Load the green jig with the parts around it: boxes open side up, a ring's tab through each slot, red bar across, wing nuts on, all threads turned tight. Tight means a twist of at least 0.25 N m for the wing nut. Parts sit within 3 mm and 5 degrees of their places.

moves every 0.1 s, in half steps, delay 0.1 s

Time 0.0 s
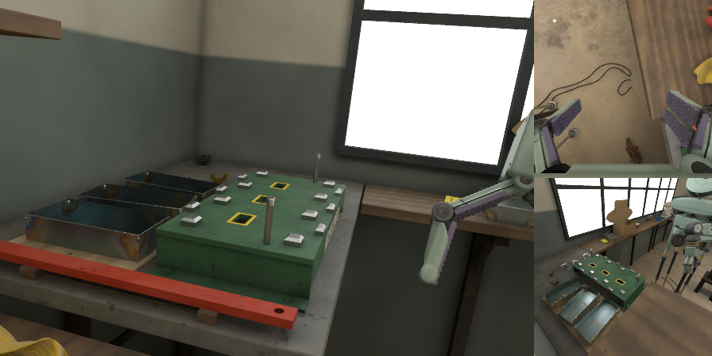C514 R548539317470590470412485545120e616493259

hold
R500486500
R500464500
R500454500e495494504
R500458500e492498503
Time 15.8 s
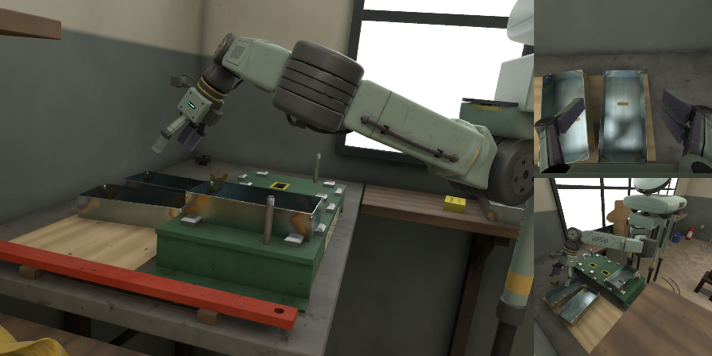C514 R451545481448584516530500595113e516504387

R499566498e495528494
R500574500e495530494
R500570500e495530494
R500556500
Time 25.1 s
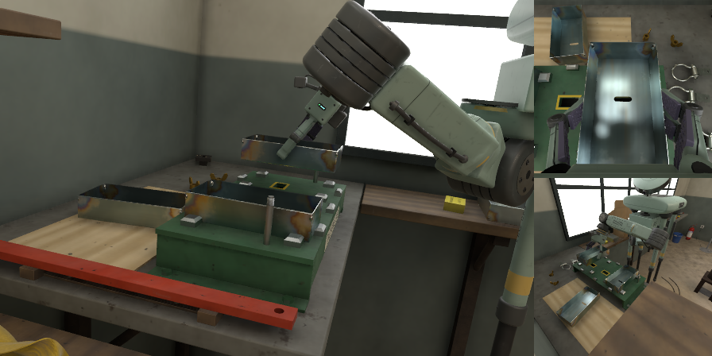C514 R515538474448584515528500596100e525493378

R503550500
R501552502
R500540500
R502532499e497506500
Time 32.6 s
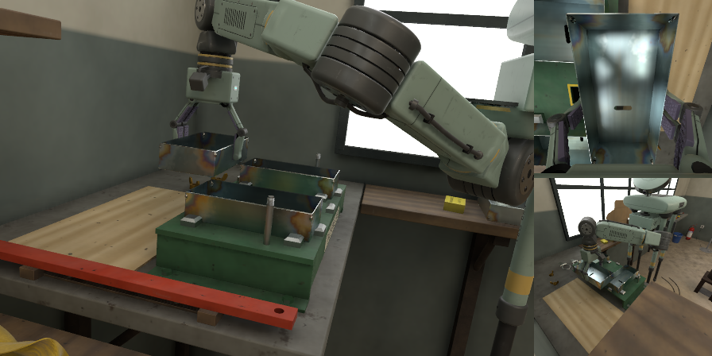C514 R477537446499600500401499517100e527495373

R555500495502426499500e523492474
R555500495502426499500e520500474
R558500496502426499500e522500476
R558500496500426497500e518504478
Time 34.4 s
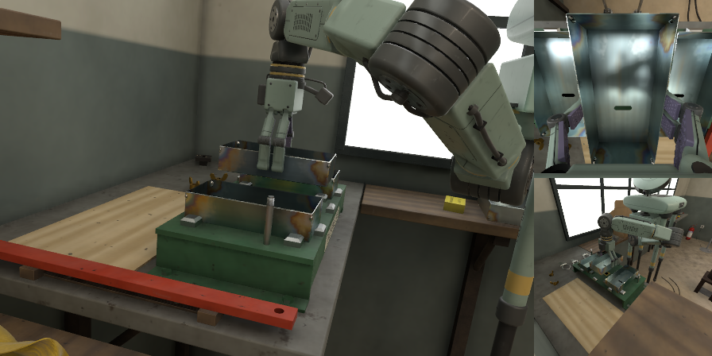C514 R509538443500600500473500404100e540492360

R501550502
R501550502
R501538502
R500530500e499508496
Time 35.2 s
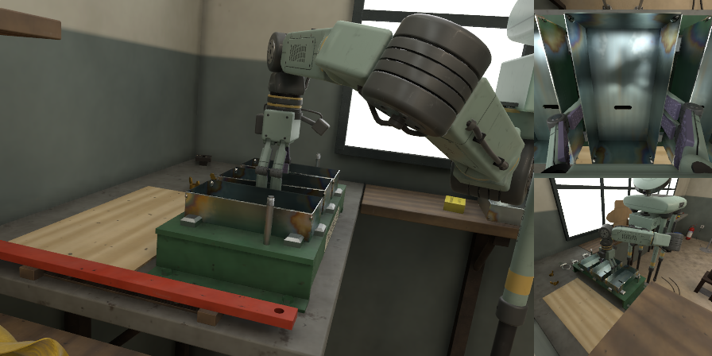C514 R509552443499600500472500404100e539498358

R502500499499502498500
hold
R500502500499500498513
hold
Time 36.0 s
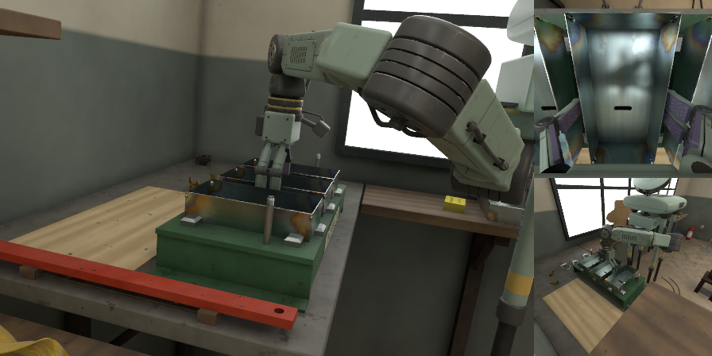C514 R509552443499600500472500404113e539498358

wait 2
R501468502
R502436509500494500460
R509426538499476498460e481464538
R518432575499456496460e456464567
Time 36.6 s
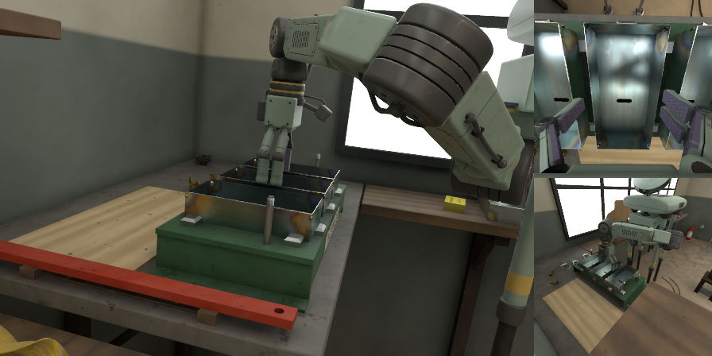C514 R510541447500600500480500402110e537493362

R521458605498438494460e437474592
R526478624496426495460e429484611
R528488630496422495460e432494621
R529488632498422497460e441498627
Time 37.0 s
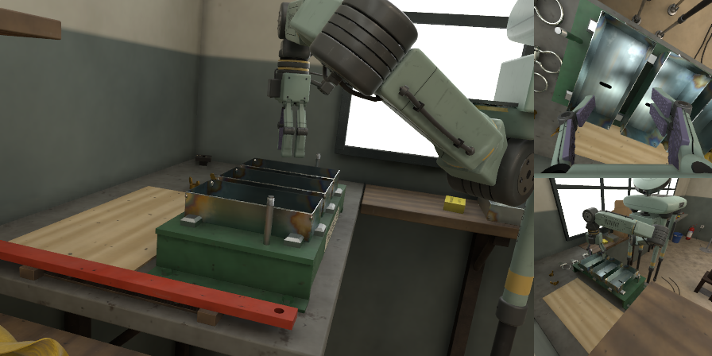C514 R515534469503600498525497403082e527489378

R529488632496422498460e458492629
R530488633495420496460e468496634
R528496630495422496460e483492628
R526514624495426496500e498484618
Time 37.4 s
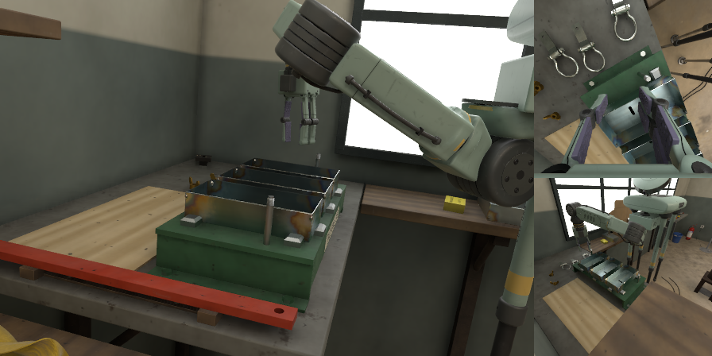C514 R521532498508600496575492434045e517488407

R520558591497446500500
R509594551498470501500
R502592522500486500500
R499572506
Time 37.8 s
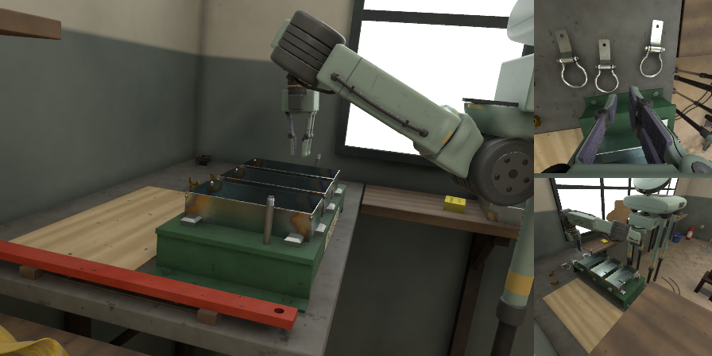C514 R525545515510599495593489465019e515489427

R499538498
hold
hold
hold
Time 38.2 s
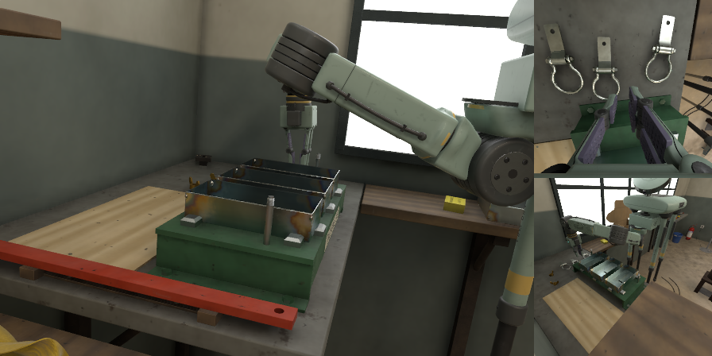C514 R525552515510599496593489465019e513493427

hold
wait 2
R497530500e497506500
R497560500e493520501
R497568500500502500500e490528500
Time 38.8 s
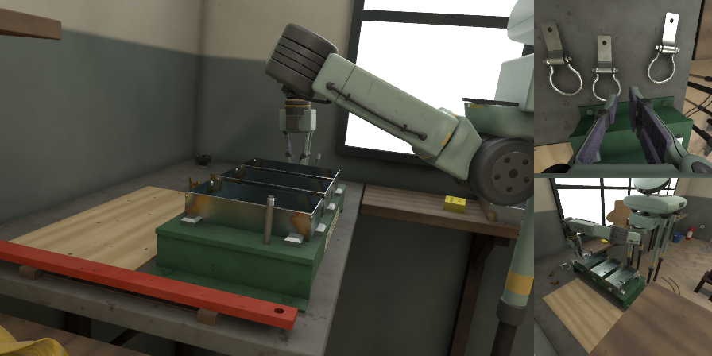C514 R525557515510599496593490465019e513493427

R497560500e490528500
R500548500e491522502
R500532500e494514499
R500516500
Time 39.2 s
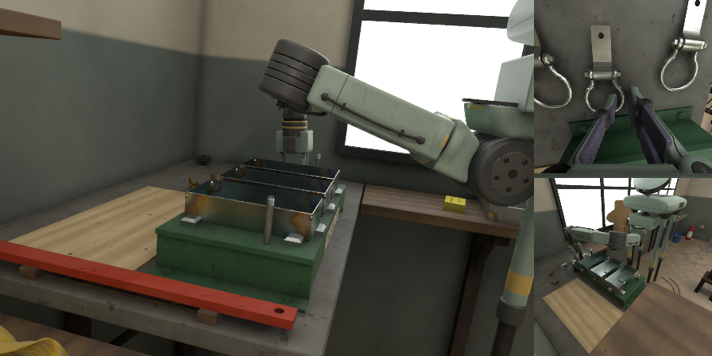C514 R524570515510599496593490464019e511500428

hold
R500504500500500500481
hold
hold
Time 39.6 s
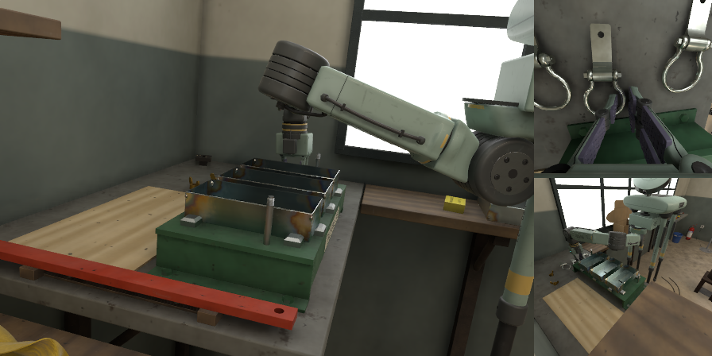C514 R524570515509600497593490464015e511500428

hold
hold
hold
hold
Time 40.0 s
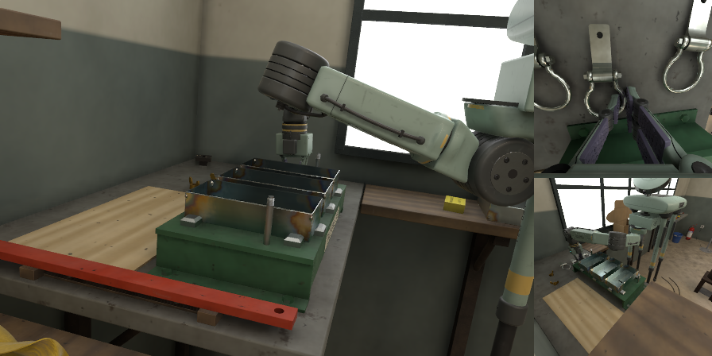C514 R524570515509600497593490464010e511500428

hold
hold
hold
R502470499
R502434499
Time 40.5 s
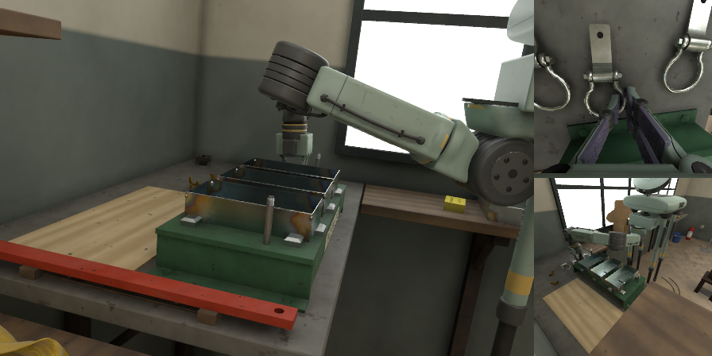C514 R524570515510599496593490464009e511499427

R498402497500502500500e516456495
R497386492498506501500e520448497
R493380485496514501500e522450498
R489388476494524502500e520456497
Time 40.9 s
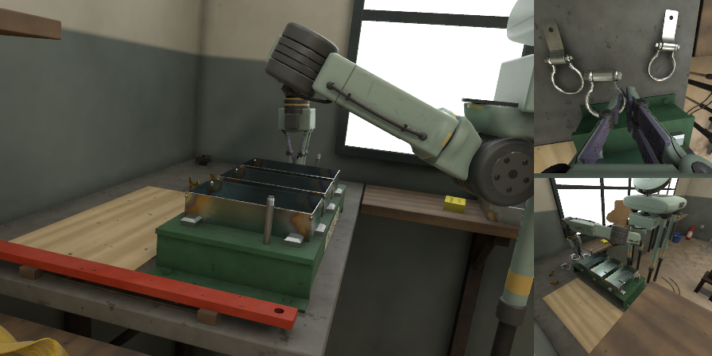C514 R524547514509600495592490461009e515489426

R482398461491540505500e518464491
R475412446488554507500e515472483
R471440437487560510500e509482473
R468464433489562511500e505492461
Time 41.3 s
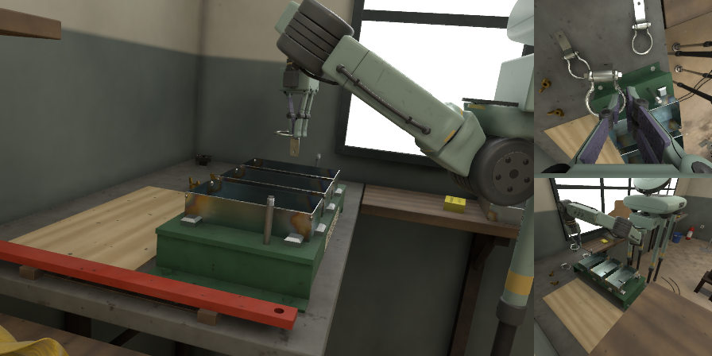C514 R519526504502599487574490434009e518483422

R467482435490564513500e502500453
R467488435490566513500e501506443
R468490433493564513500e500512434
R468490436495564514500e501518426
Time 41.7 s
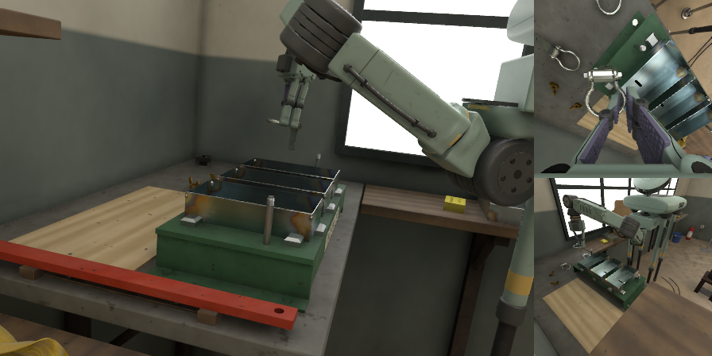C514 R513522491487598483541490409009e518483414

R468488436497564515500e505524418
R470494439498560514500e505534418
R474524447500554513500e508540415
R478552459500544510500e519530417
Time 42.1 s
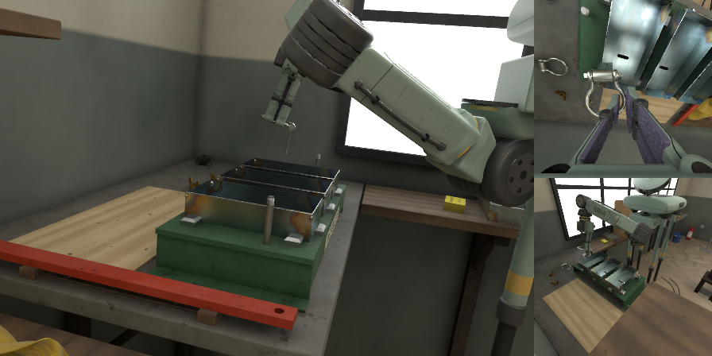C514 R506520477470595492495490401009e519489396

R488562474499526506500e516522442
R497556492
R501534502
hold
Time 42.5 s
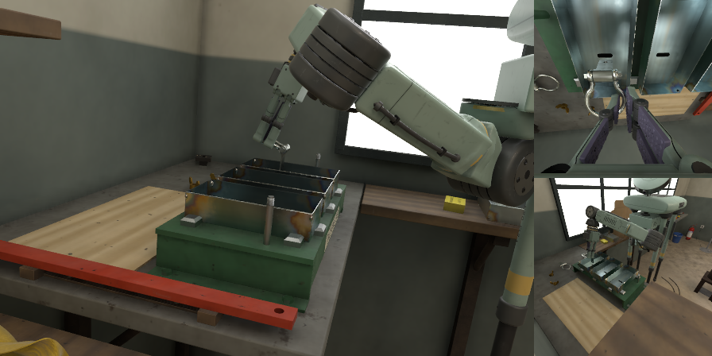C514 R503533471464593499474489404009e521495383

hold
hold
hold
hold
hold
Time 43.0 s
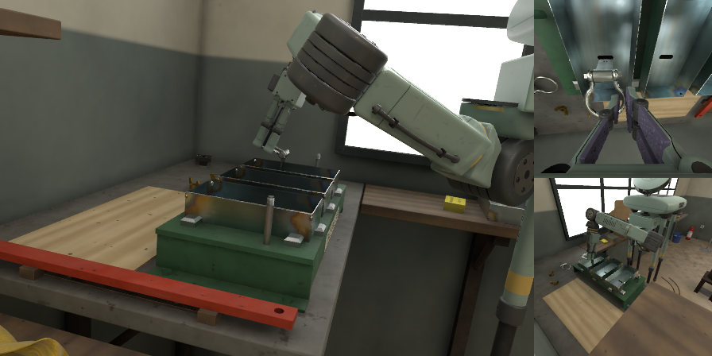C514 R503534471464593499475489404009e521496383

R500502500502502499500
R501504502
R501506502
R500508500
R500514500
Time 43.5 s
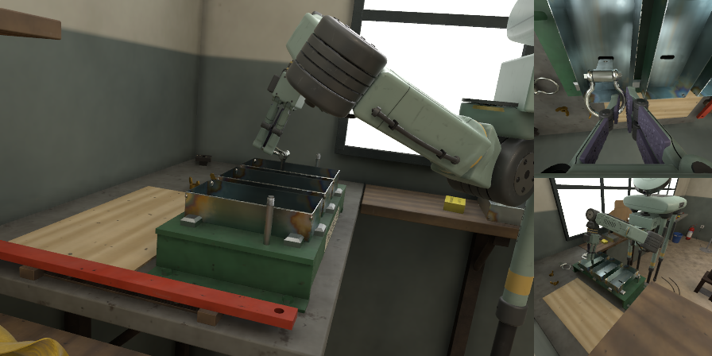C514 R503535472465594500474490404009e520496383

R500520500500500497500
R498528501497500487500
R494534502494500476500
R491538502491500466500e488510520
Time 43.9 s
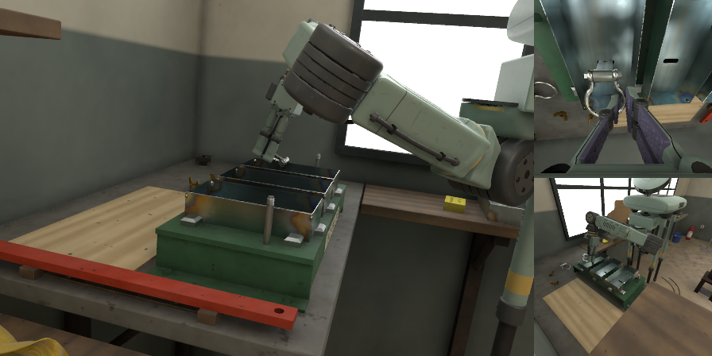C514 R503541472471596499473490404009e518501384

R491542502489500463500e492494522
R494536502492500471500e492498522
R495530504496500478500e489512516
R496526501
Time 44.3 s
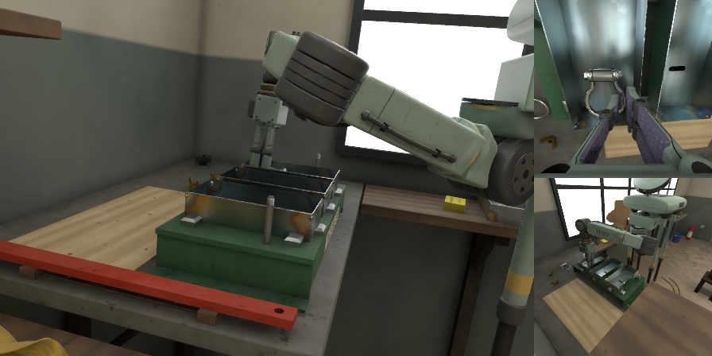C514 R501548472493599492471490405009e517500388

R500522500499500496500
hold
R500502500
hold
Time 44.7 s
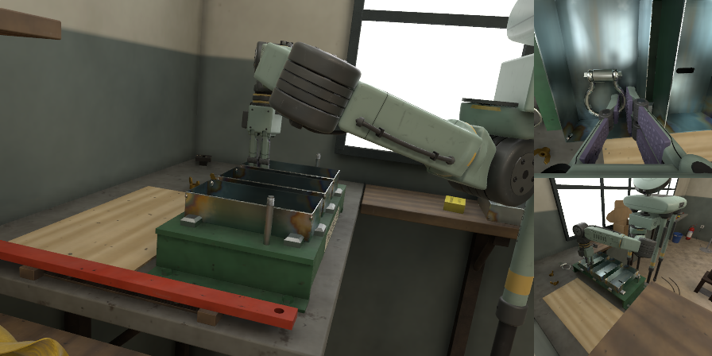C514 R501553472499600491471491405009e515503389

hold
R500500500
R500500500500500500510
R501500502500500500505
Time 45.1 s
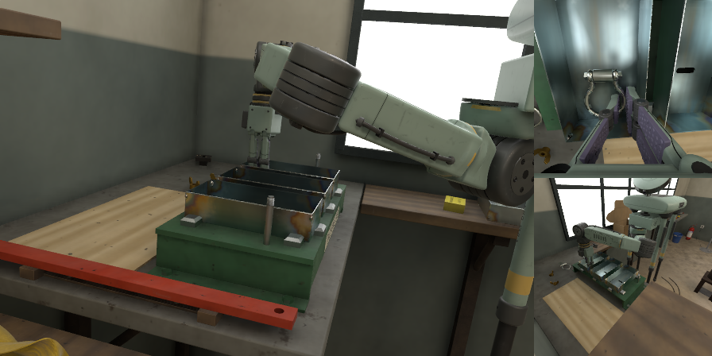C514 R501553472499600491471491405009e515503389

hold
hold
R500502500
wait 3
R500484503
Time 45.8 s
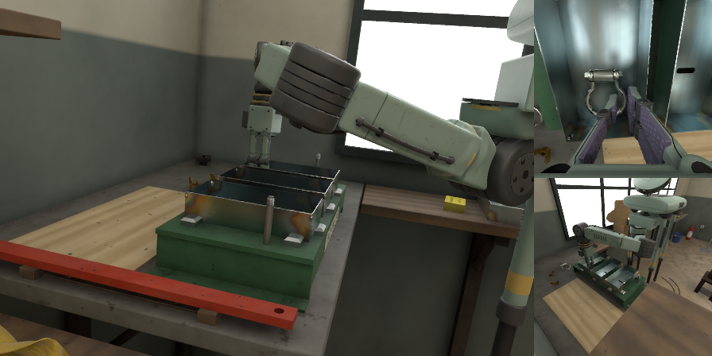C514 R501553472499600491471491405014e515503389

R501462504
R501434507
R503416513500494500504e508454524
R505430539501472502500e505450542
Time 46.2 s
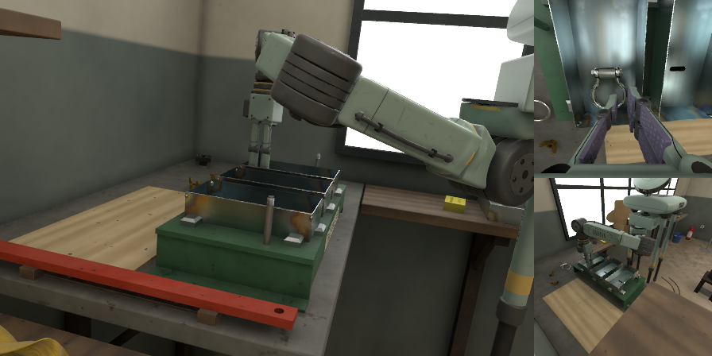C514 R501545473499600491471491405015e516500391

R509456564501448502500e500456561
R510490581503432500500e496468569
R510514584503426500500e496478569
R511522583503426500500e494488568
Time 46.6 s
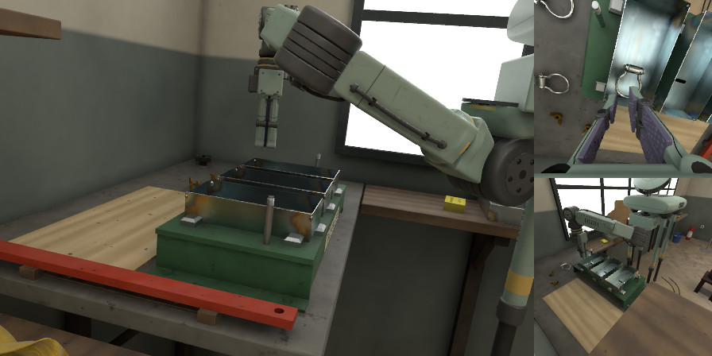C514 R503535486501600492505492400019e516490403

R511522583503426500500e484514571
R510522584500426500500e485520572
R510524584500424500500e495508572
R511522585499422498500e504498573
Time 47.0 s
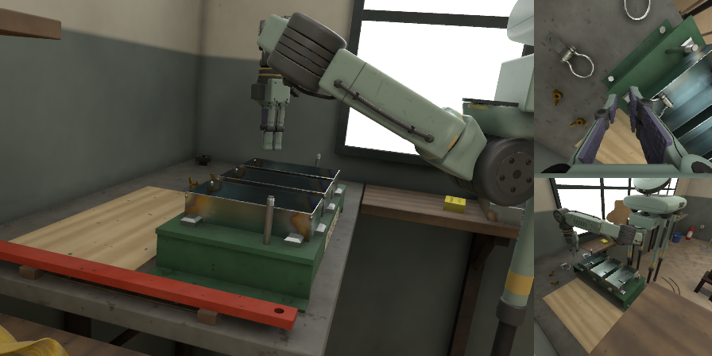C514 R505539504505600494558492419019e514491419

R511522583499424498500
R511526575499432498500
R508532562499446498500
R504542538500466500500
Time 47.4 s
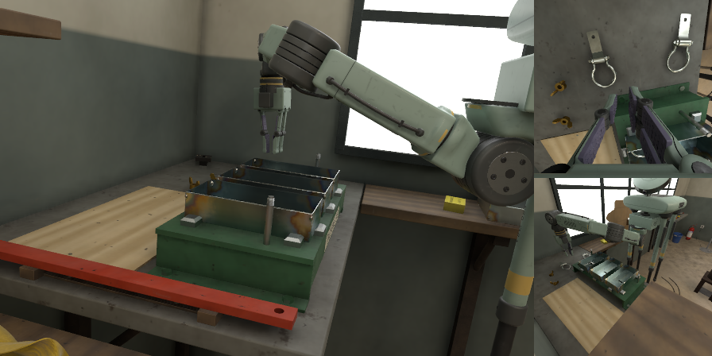C514 R508544522510599496592490462019e515492435

R500546513
R500530503503498500500e496506495
Re499498493
R502500499
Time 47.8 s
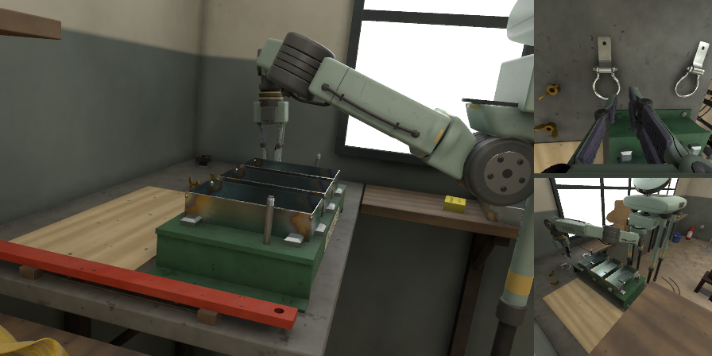C514 R508552527510599497597489477019e514495439

R502500499500500500500
hold
hold
hold
R497528500
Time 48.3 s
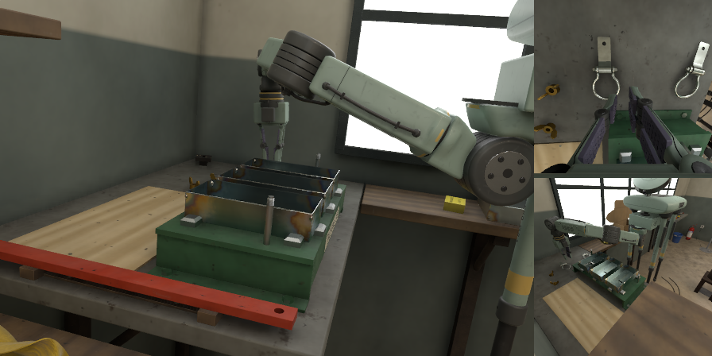C514 R508552527510599498597490477019e514495439

R494558499
R496570501500502500500
R498562501e493522501
R500546500
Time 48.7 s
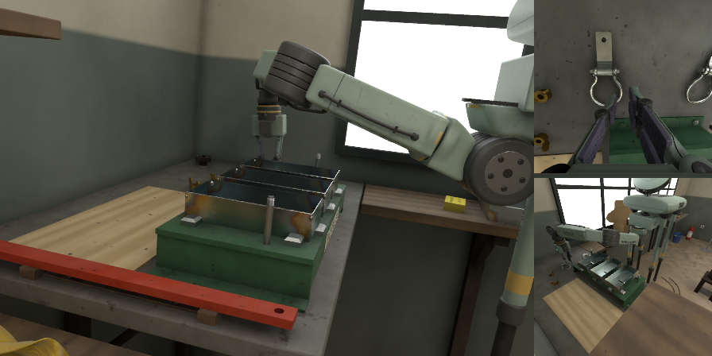C514 R508563527510599498597489477019e512500439

R500532497
R500516500
hold
R500502500500500500482
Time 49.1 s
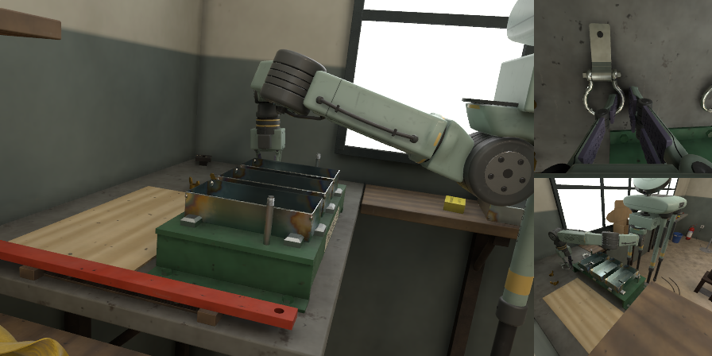C514 R508570527510599498597490476018e511502439

hold
hold
hold
hold
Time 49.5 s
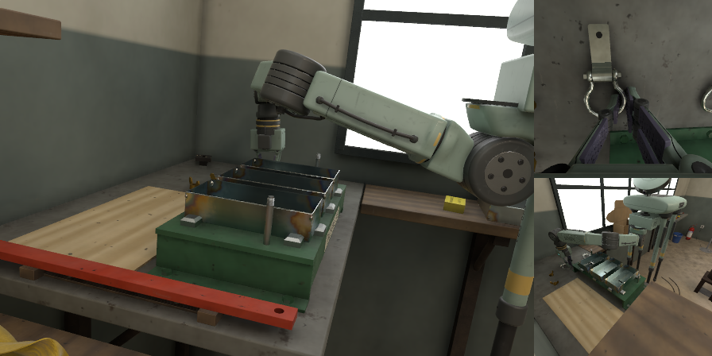C514 R508570527510599498597490476011e511502439

hold
hold
hold
hold
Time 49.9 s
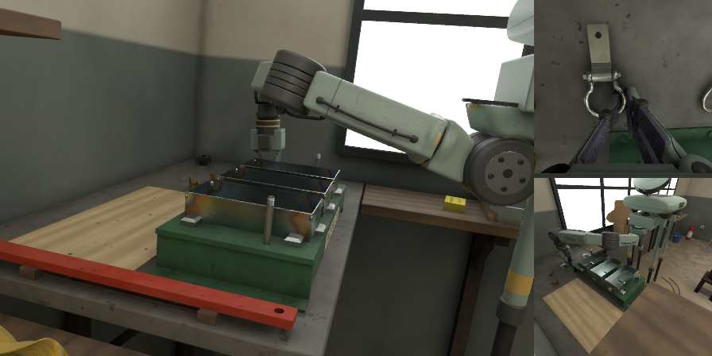C514 R508570527510599498597490476010e511502439

hold
R500470500
R499434498
R499404496500502500500e514456499
R498390491498504501500e520448500
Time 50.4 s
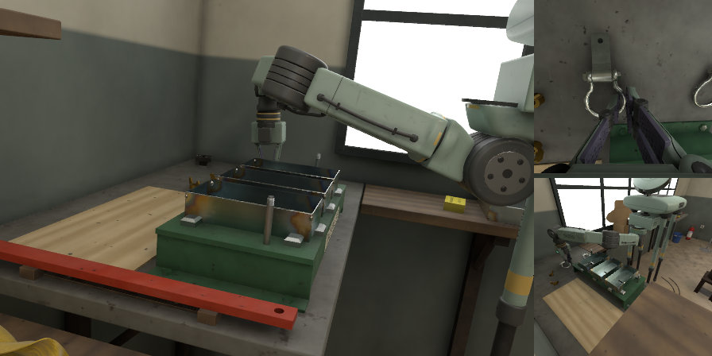C514 R508563527510599498597490476010e512500438

R497382480497510500500e521448494
R497386464496520501500e520452487
R493400442492532503500e518456474
R488416423491542505500e514462459
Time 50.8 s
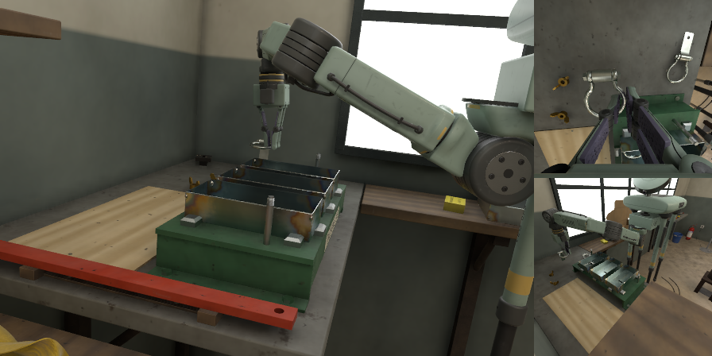C514 R507535521509599494593490465010e517486435

R485442405488550504500e508472438
R484466391488558507500e505480422
R481480381489564509500e505488405
R482488382489564509500e508496400
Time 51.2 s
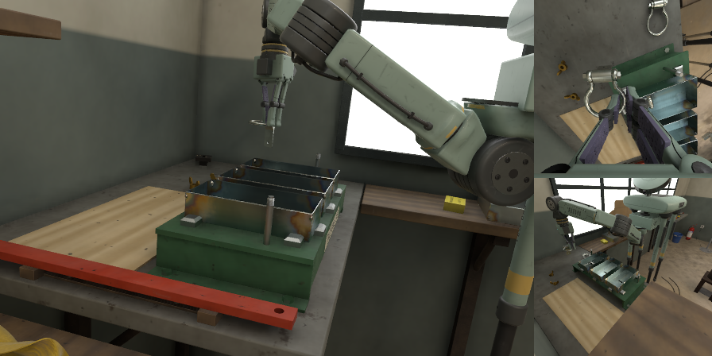C514 R504524502501599486576490436010e519482423

R482492382490564510500e513504393
R481494381491566512500e519512384
R482492382493564513500e523522380
R482492382494564512500e530534375
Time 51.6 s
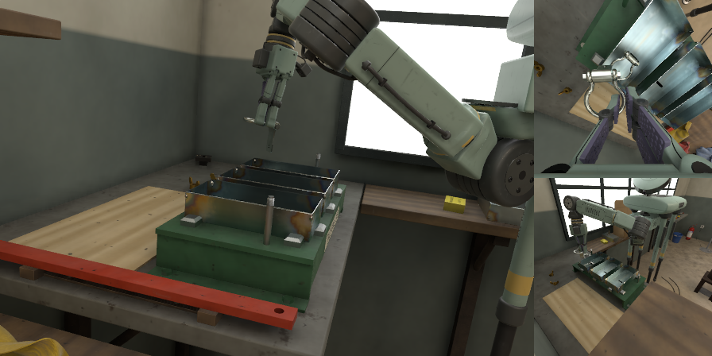C514 R500522476485597483537490408010e522482399

R480492384497564512500e537548372
R481496388498560514500e556546373
R485524403499552511500e564546384
R489554425499542508500e553562405
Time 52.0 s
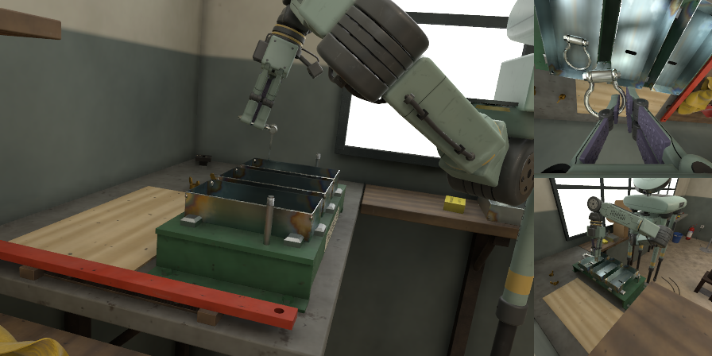C514 R495521448467594494487489401010e534494365

R492566461501524504500e527558444
R496558488
R500532500
R503510500
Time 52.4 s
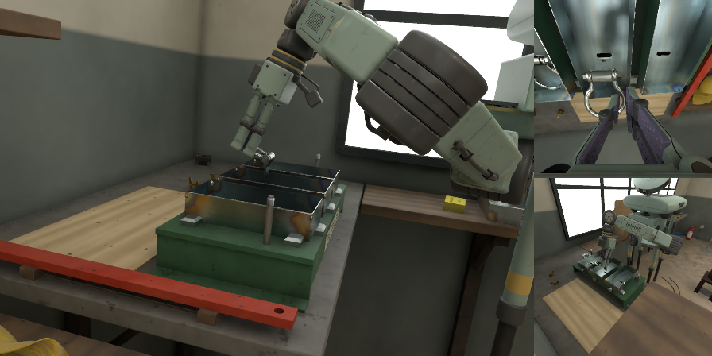C514 R494533440464593500473489404010e538502357

hold
hold
hold
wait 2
R500502503497502500500
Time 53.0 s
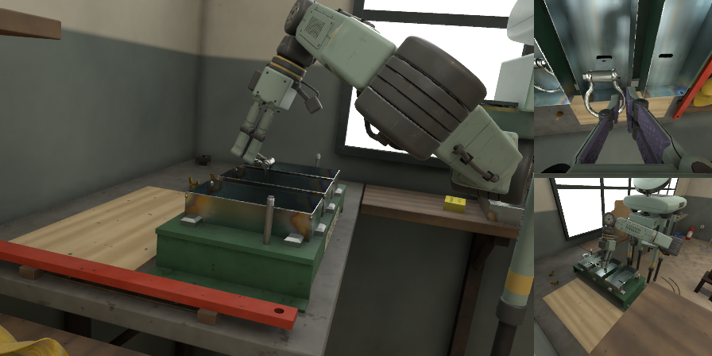C514 R494534440464593500473489404010e538503357

R499504506
R498506504
R498508501
R500514500
